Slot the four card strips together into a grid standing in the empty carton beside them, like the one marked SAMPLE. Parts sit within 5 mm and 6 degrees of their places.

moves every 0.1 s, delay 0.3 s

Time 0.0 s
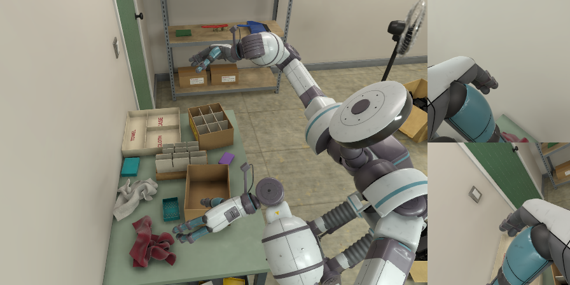C542 R482650537414542470476520595119t521486652i530630654m506630655e592678608 L484697383425557534549513586119t521513652i530370654m506370654e582722296

hold
R500498500 L500498500e499504502
R501494500e501494500 L500494500e496513509
R501489500e502489500 L501488501e494517514
R501484500e503483500 L501484501e494513516
R501480501e505476500 L500479500e495508517
R501475500e507471500 L500475500500500501500e495504518
R501473500500500501500e507469499 L500473500e494501518
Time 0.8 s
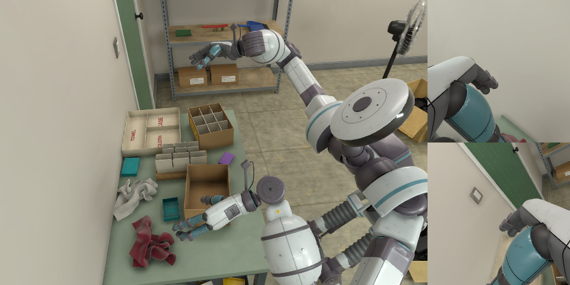C542 R483646537414542470476520595119t521486652i530630654m506630655e593673608 L484692384425557534549513586119t521513652i530370654m506370654e580727301

R500476500e506472499 L500477500e495498516
R500479500e505475500 L500479501e497495513
R500480500e504476500 L500480501e498493512
R500479500e504475500 L500478500e498491512
R501478500e504474500 L500478500e498491512
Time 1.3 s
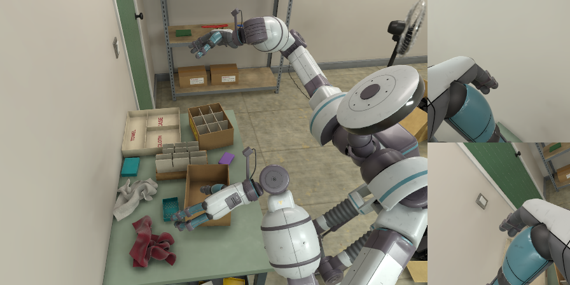C542 R483633537414541470476520595119t521486652i530630654m506630655e596658608 L484679383425557535550513586119t521513652i530370654m506370654e577727310

R501477500e504474500 L500477500e498489512
R500478500e504475500 L500479500e499489510
R500480500e504476500 L500480500e499489510
R500481500e504477500 L500480500e500490510
R500479500e504475500 L500478501e500488511
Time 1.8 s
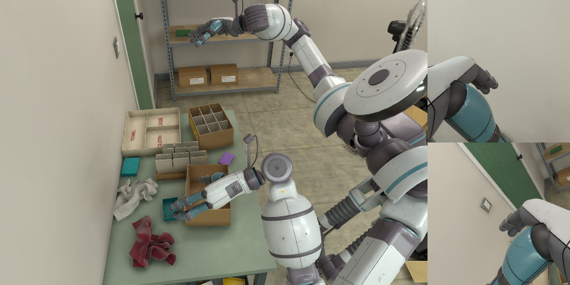C542 R483621537414541470476520595119t521486652i530630654m506630655e598644608 L484668383425557535550513586119t521513652i530370654m506370654e576722316

R501475501e505472499 L500476501e499487513
R501477500e505473500 L500477500e501487511
R501477500e505472500 L500477500e501487512
R500477500e506471500 L500476500e502487513
R500476500e506470500 L500477500499500501500e503487513
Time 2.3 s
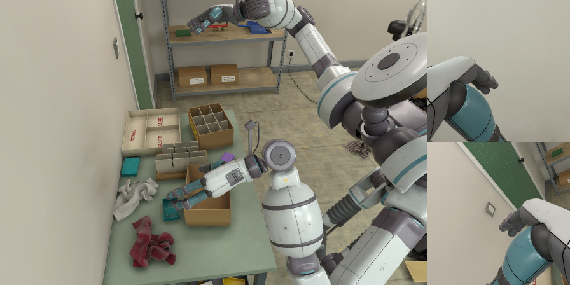C542 R484609537414541470476520595119t521486652i530630654m506630655e601630607 L484656384425557535550513586119t521513652i530370654m506370654e576715322

R500479500e506471500 L500479500e504488513
R500479500e507471500 L500479500e503489516
R500479500e507470500 L500479501e503490518
R499483500e507471500 L500483501e506492519
R499488500e506473500 L499489500501499499500e510494519
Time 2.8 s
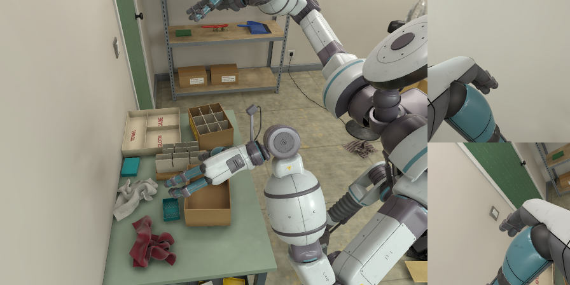C542 R484597537414541470476520595119t521486652i530630654m506630655e604614607 L484644383425556534550514586119t521513652i530370654m506370654e577708329

R498493499e504478500 L499495500e509500520
R497499499500500499500e501488499 L499500500e504508520
R497504499 L498505500e500510514
Le497504506
hold
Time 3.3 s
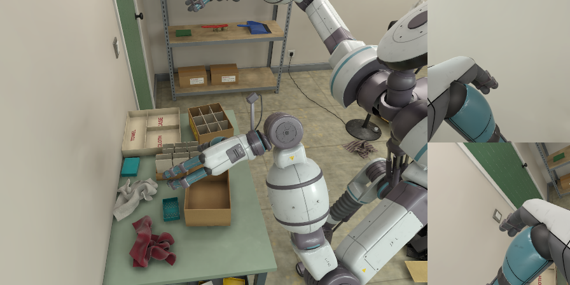C542 R483592537414542470476520595119t521486652i530630654m506630655e606602607 L484639384425557534549513586119t521514652i530370654m506370654e581708339

hold
hold
B498498503
B495492509
B491485517
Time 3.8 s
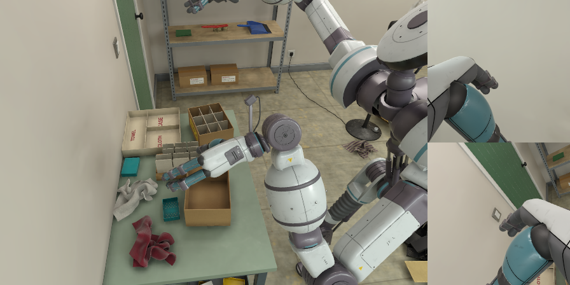C542 R482592537414542470476520595119t521486652i530630654m506630655e606602607 L484639383425557534549513586119t521513652i530370654m506370654e580709341

B487478524
B483472531
B481468536
B479466539
B479465540
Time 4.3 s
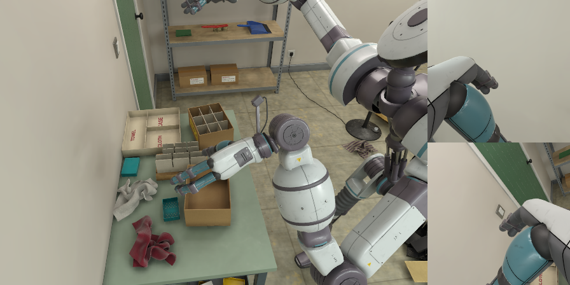C542 R479592534417542464470520593119t521486652i530630654m506630655e598602612 L491640381423557529543513589119t521513652i530370654m506370654e590709345

B479466539
B481468537
B483471532
B486477526
B490483519
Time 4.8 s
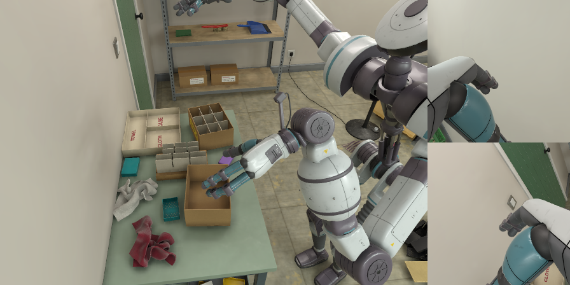C542 R475592528423542453457520588119t521486652i530630654m506630655e581602622 L508639378420557518530513595119t521514652i530370654m506370654e611709356

B494490512
hold
hold
hold
hold
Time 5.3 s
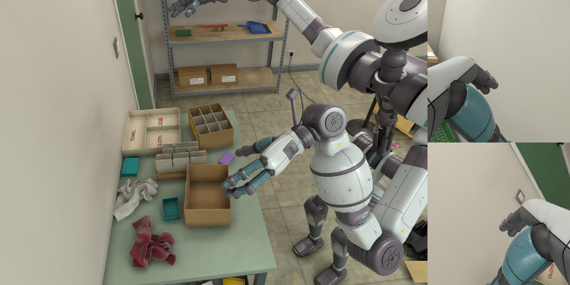C542 R472592526426542448451520585119t521486652i530630654m506630655e572602626 L516639378419557512524513596119t521514652i530370654m506370654e620709363

hold
hold
hold
hold
hold
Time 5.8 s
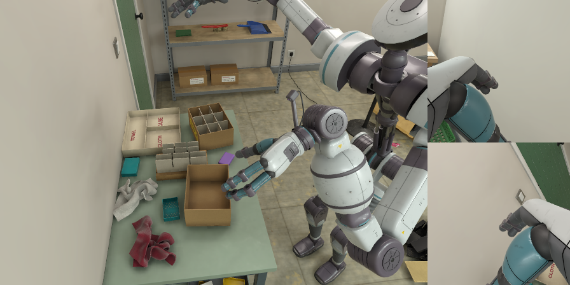C542 R473592525426542448452520585119t521486652i530630654m506630655e573602626 L515639378419557513524513596119t521514652i530370654m506370654e619709362

R498508500504496502500t500502501i500498501m500497500 L498503503500501500500t500498501i500502501m500503500
R497517502507493504500t500506501i500494501m500494500 L496506507501502500500t500494501i500506501m500506500
R495523503508491504500t500509501i500491501m500491500 L495508510501503500500t500491501i500509501m500509500
R494523503509491504500t500510501i500490500m500489500 L495507509500503500500t500490501i500510500m500511500
R495523502509491505500t500511500i500490500m500489500 L495508508500503500500t500489500i500510500m500511500
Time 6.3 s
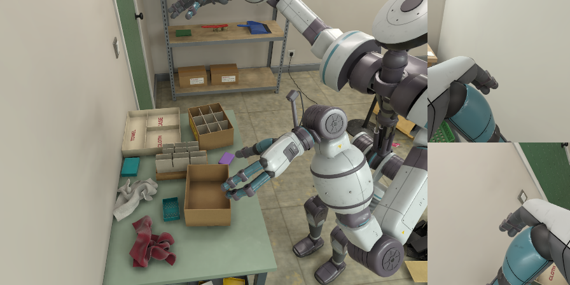C542 R472596525427543446447514583118t521489653i530627654m506628654e571609627 L515641379419557514525512596118t522511653i530373654m506373654e620710363

R496522500509491505500t500511500i500490500m500489500 L496508507501503500500t500489500i500510500m500511500
R496522499509491505500t500511500i500490500m500489500e475585487 L495508508501503501500t500489500i500510500m500511500
R495522500509491505500t500511500i500489500m500489500e482579485 L494509509501503501500t500490500i500511500m500511500
R495523502508491504500t500511500i500489500m500489500e491569486 L494511510501504500500t500489500i500511500m500511500
R496522502508491505500t500510500i500489500m500489500e499558488 L494510511501504500500t500490500i500511500m500511500
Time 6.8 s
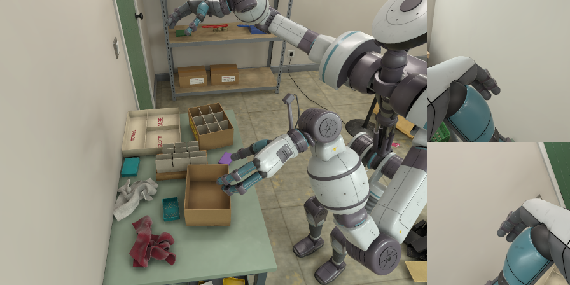C542 R470607525433546442433496574084t522505653i530610655m506611654e561645627 L512645383420556519531512595085t522495653i530390655m506389654e620713366

R496528501512488507500t500510500i500489500m500488500 L493513515502505500500t500490500i500511500m500512500
R494540501517483509500t500509500i500489500m500488500 L489520521502507500500t500491500i500511500m500512500
R490549503519480510500t500509500i500489500m500488500 L485525525502509500500t500491500i500511500m500512500e507515510
R489551503520479510500t500509500i500489500m500489500e529561490 L484525527502510501500t500491500i500511500m500511500e507515510
R491550502520479511500t500510500i500489500m500489500e531545496 L485524527503510501500t500490500i500512500m500511500e507515511
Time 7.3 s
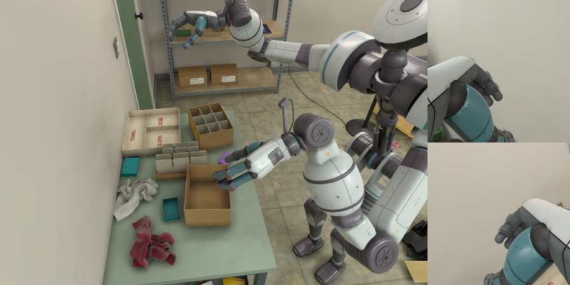C542 R468622525441552438420473554052t522521653i530593655m506593655e562679620 L508652391422556528539509592052t522480653i530407655m506407655e622718370

R492550501520478511500t500510500i500488500m500489500 L486526526503509501500t500490500i500506500m500505500e506515513
R492548501520478511500t500511500i500494500m500495500 L486524526502509501500t500489500i500506500m500505500e506513512
R491548501520478511500t500504500m500499500 L485525527502509501500t500497499i500504499m500502499e506512512
R491549500521478511500t500508498i500493498m500496499 L484526527503510501500t501487496i500513497m500507498
R491549500521478511500t500501500i500498500m500498500 L484527526503510500500t500499500i500501500m500502500
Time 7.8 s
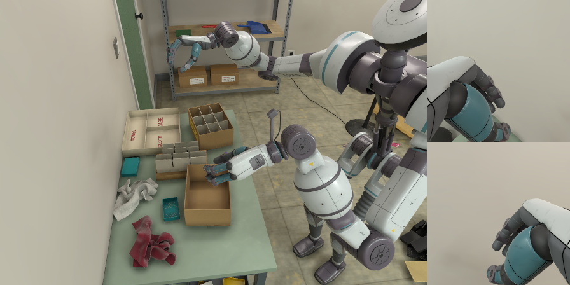C542 R464649525454565440416445505021t522535654i530577655m506577655e578698620 L500665406427554543554506584025t522465654i530420655m506420655e625725376

R491548499520479510500t500504500i500499500m500498500 L485525525503509500500t500497500i500501500e504504501
R491547499520479509500t501509498i500495499m500498499 L486524525502509501500t501489497i500505498m500503499e505497490
R491547498520479510500t500501500i500501500m499500500e490487502 L486525525502509501500t499501501i500497501m500499501e504498493
R492548498521479510500t499499500m499500500e487495496 L485526525503509500500t499503501i500496501m500499500e501503503
R492550499521478510500m500501501e484497493 L484526526503509500500e499505508
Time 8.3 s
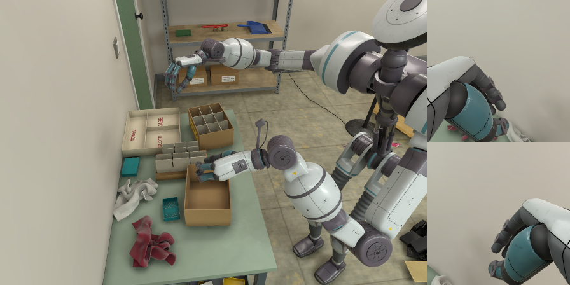C542 R460673526461576449434438458014t522540653i530574655m506575654e583691627 L492677419435551556566503575014t522460653i530426654m506424654e626729379

R492549499521478510500 L484525527502509501500m500499500
R492549499521478510500 L485525527502510501500e497499501
R493550499522478510500 L485525525503509500500e496491491
R493548498521479510500 L487522520502508500500e495491492
R494543498519481510500 L489517517502506501500e495496499
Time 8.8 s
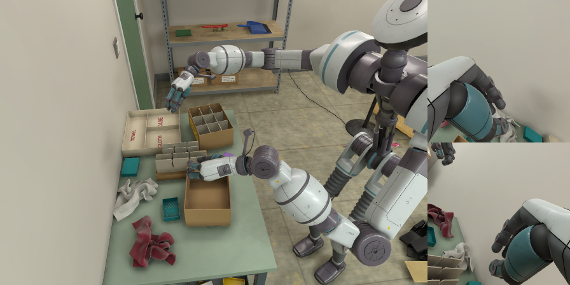C542 R455702526462586466475455414013t521541653i530575655m506575655e574687624 L484692436446548569579501561017t521460653i530423655m506423654e626729380

R496537499516484508500 L492514514502505500500e496500503
R497527500512488506500 L494509511501504500500e497500503
R498516500508493503500 L497505507
R500507500504497501500
R500501500
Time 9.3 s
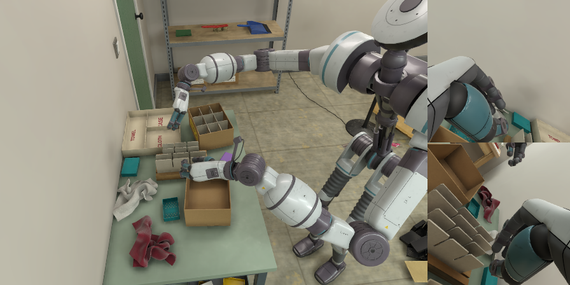C542 R452723526455587480510482402013t521541653i530575655m506575655e566686619 L478701444454546576585500552017t521460653i530423655m506423654e623727379

L500500499
hold
R503502497
R508504493
R515508487500501500500
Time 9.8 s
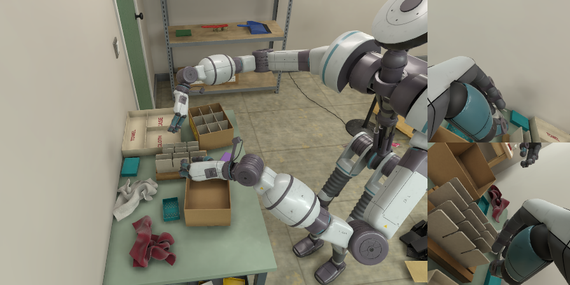C542 R452725526455587482513486402013t521541653i530575655m506575655e565686618 L478701445454545576586500552017t521460653i530423655m506423654e623727380

R522512482
R521517482499501500500
R513522489
R505524496
R501522500
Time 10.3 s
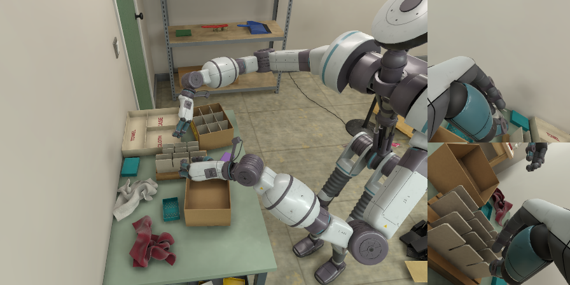C542 R460730519455587482512486402013t521541653i530575655m506575655e568688620 L478701445454545576586500552017t521460653i530423655m506423654e623727380

R500519502
R500517503
R500514503
R500511503
R500506502
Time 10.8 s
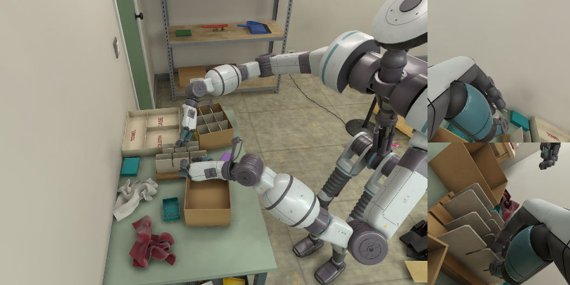C542 R461741518455587481512485402013t521541653i530575655m506575655e571694618 L478701445454546576586500552017t521460653i530423655m506423654e623727380

R500503501
hold
hold
Rt500501500i500498500m500498499
Rt500504500i500495500m500494499
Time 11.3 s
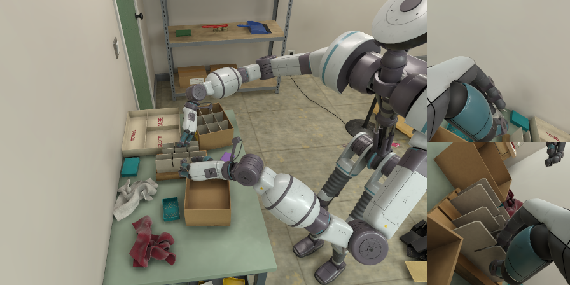C542 R461744519455587481512485402013t521541653i530575655m506575655e571696618 L478701445454545576586500552017t521460653i530423655m506423654e623727380

Rm500495500
Rt500504500i500495500m500496500
Rt500504500i500495500m500496500
Ri500495500m500495500
Rt500503500i500496500m500495500
Ri500497499m500499499
Rt501512496i500492496m500497497
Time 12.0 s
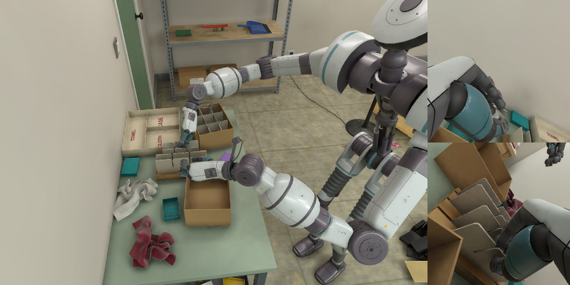C542 R461744519455587481512485402001t521546653i530568655m506569655e571696618 L478701445454545576586500552017t521460653i530423655m506423654e623727380

Rt502520492i499487494m501494496
R500499500t503522491i499485493m501493496
R500492500i499485494m501492497
R500482500
R500467500e495479508
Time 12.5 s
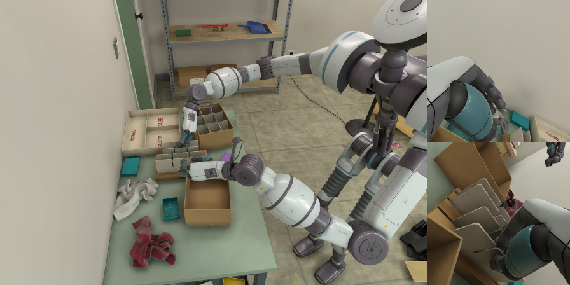C542 R461744519455587481512485402000t521549652i530566654m506568654e571696618 L478701445454546576586500552017t521460653i530423655m506423654e623727380

R500454499
R499445499
R500444496499501498500
R500448485495505491500
R500457473491510484500
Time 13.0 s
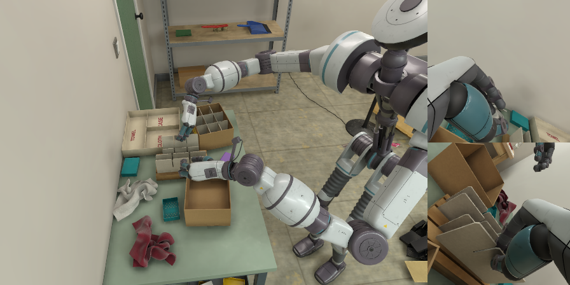C542 R461728519455587482511485402000t521548652i530566654m506567654e569685622 L478701445454545576586500552017t521460653i530423655m506423654e623727380

R500473465488513479500
R500485462487514476500
R501492461486515475500
R501493461486515476500
R501494461486515476500 L502499495500501500500
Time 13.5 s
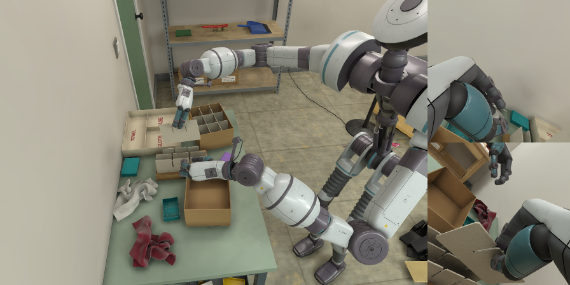C542 R463707507474594476491473404000t521548652i530566654m506567654e559681616 L478701445454545576586500552017t521460653i530423655m506423654e623727380

R501494461486515476500 L503499489
R502495461487516476500 L505498478
R502496462487516476500 L507498470
R502495462486515476500 L509498463500501500500
R503495462486515477500e494512486 L509497461e516488471
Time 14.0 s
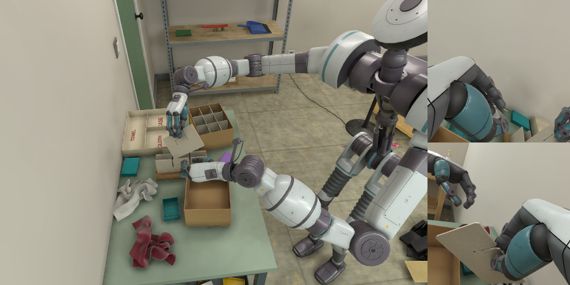C542 R465703486508590456451466420000t521548652i530566654m506567654e552690605 L479701442455546577586500551017t521460653i530423655m506423654e625726376

R503496462487516476500e495511487 L508496461500502500500
R503496463487516476500e496512487 L508497465
R504497464487515477500 L506499474
R504498467488514479500 L503499484
R503497475491510484500 L501499494
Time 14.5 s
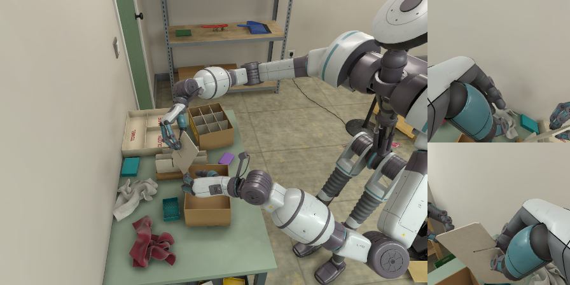C542 R467700465529568433419480445000t521548652i530566654m506567654e548697596 L483699423456546577587500550017t521460653i530423655m506423654e633721363

R502498484494507490500
R501498492497504495500
hold
hold
hold
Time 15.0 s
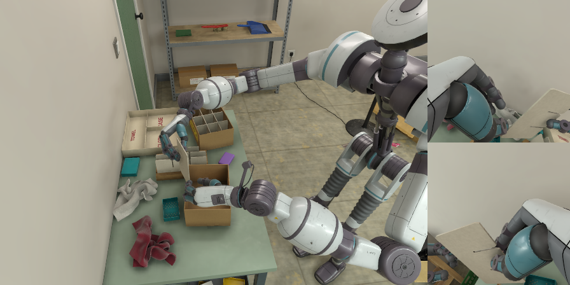C542 R469697450532547418407499463000t521548652i530566654m506567654e548702591 L485699417456546577587500549017t521460653i530423655m506423654e635720361

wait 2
L496499505
L492498510500501500500
L487497517500501499500
L485497522500501499500
L487498523
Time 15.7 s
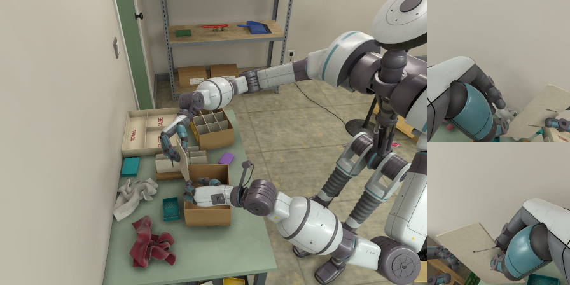C542 R469697450532547418407500464000t521548652i530566654m506567654e548702591 L484699417456546577587500549017t521460653i530423655m506423654e634720361

L491499520
L494499515
L496500510
R500500500 L498500505
hold
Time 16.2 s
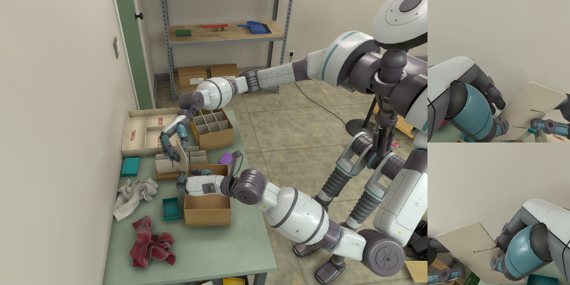C542 R469697450532547418407500464000t521548652i530566654m506567654e548702591 L478698429458546578588499548017t521460653i530423655m506423654e625720368

hold
hold
Lt500497500i500504500m500503500
Lt500495500i500505500m500504500
Li500505500m500505500
Lt500496500i500505500m500505500
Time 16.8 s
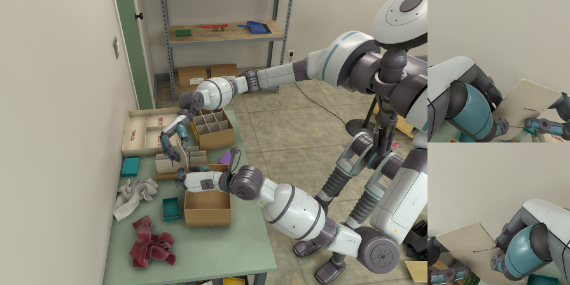C542 R469697450532547418407500464000t521548652i530566654m506567654e548702591 L477698431458546578588499548016t521460653i530424655m506424654e624720369

Lt500496500i500505500m500505500
Li500506500m500505500
Lt500496500i500506500m500505500
Lt500501500i500503500m500502500
Lt501492497i500505497m500501498
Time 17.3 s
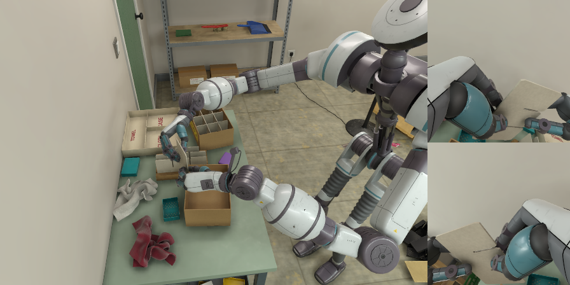C542 R469697450532547418407500464000t521548652i530566654m506567654e548702591 L477698430458546578588499548002t521454653i530432655m506431654e624720369

Lt502483494i500510495m500503497
Lt503476491i499514494m500506497
Lt502478492i499514494
Li499515494
hold
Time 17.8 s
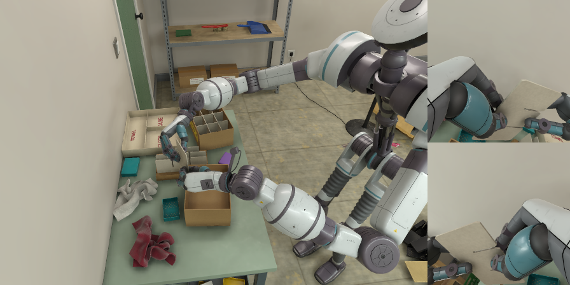C542 R469697450532547418407500464000t521548652i530566654m506567654e548702591 L477698431458546578588499548000t522451652i530434654m506433654e624720369

hold
Rt501511496i500493497m500496498
Rt500501500i500499500m500499500
Rt500499500i500501500m500501500
hold
Rt500500499i500501500m500501500
Rt500500499i500501500m500502500
Rt500496500i500505500m500506500
Rt500494501i500507500m500506500
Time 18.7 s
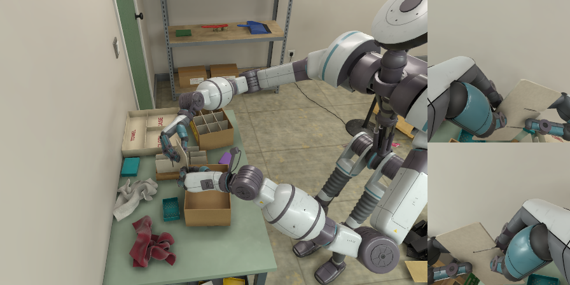C542 R469697450532547418407500464001t521546653i530568655m506568655e548702591 L477698430458546578588499548000t521451653i530434654m505433654e624720369

Rt500494501
Rt500497501
R499500503t500501500
R497500507t500501500
R493500516 L500500498
R489500526 L502500495
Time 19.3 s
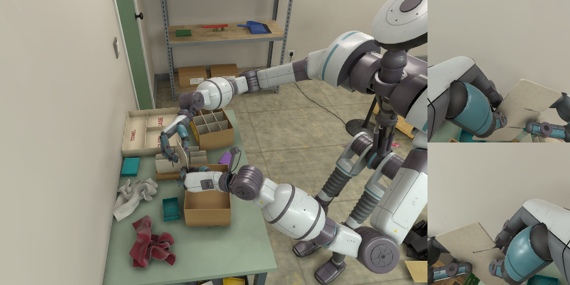C542 R469697450532547418407500464014t521540653i530575655m506574655e548702592 L477698431458546578588499548000t521451653i530434654m505433654e624720369

R485503533501497502500 L505501488497503502500
R482508537503491505500 L509502480492508504500
R480513533505485509500 L509503477487513508500e511477469
R482518525507479512500 L506505481484518511500
R485520517509476514500 L503507486481521513500
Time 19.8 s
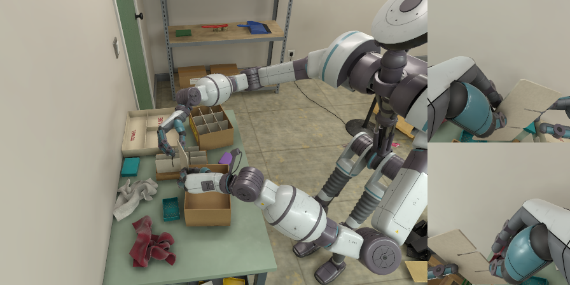C542 R464698463533548419408498461013t521541653i530575655m506575655e550700595 L478698427459548578589502545000t521451653i530434654m505433654e627718364

R487521513509475515500 L503507490480522513500
R488520512509475515500 L503505492480522514500
R489520512509475515500 L504505492480522514500
R490520512510475515500 L504505492479522514500
R490520511510475515500 L504505492479522513500
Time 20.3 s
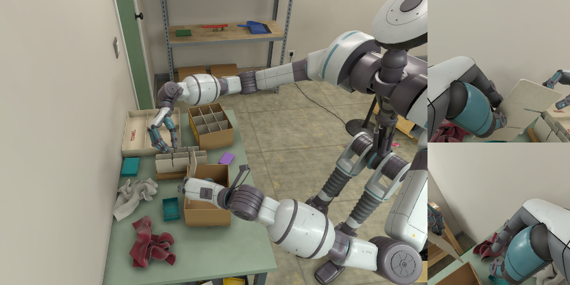C542 R456709475547567443432486428013t521541653i530575655m506575655e540700581 L482702419473566570595531508000t521451653i530434654m505433654e627705354

R490520512510475515500 L504505493480521513500
R490521512510475515500 L505505493480521513500m501507497
R491520512510476515500 L505507493479522513500
R492519511509477514500 L505506493479522514500
R494516509508481512500 L506506493479522513500
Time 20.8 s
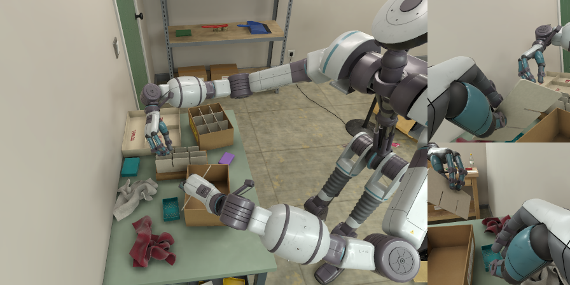C542 R450720483544586476475486404013t521541653i530575655m506575655e529693565 L484705414478583551578546459000t521451653i530434654m505433654e622701354

R496511506506487508500 L506507493479521513500
R497505504504492505500 L505506493479521513500
L506507493479522513500
L506507493480521512500e494486496
L506507493481520512500e497486494
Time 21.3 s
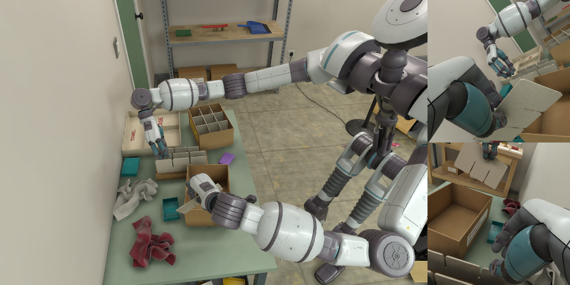C542 R445728489530595499510496401013t521541653i530575655m506575655e524688558 L487709409471592526543537417000t521451653i530434654m506433654e617695354

L505506494484517510500
L504504496489512507500
L502502498493506504500
R500501500 L501501499
L500500500499501500500
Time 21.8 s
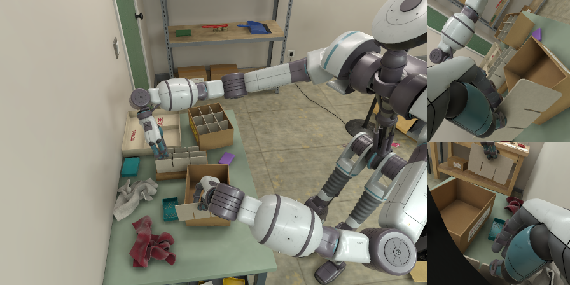C542 R445729489529596500512497401013t521541653i530575655m506575655e524688557 L489713406458590508508512401000t521451653i530434654m506433654e616690352

hold
hold
R499504500
R498509501
R498515501
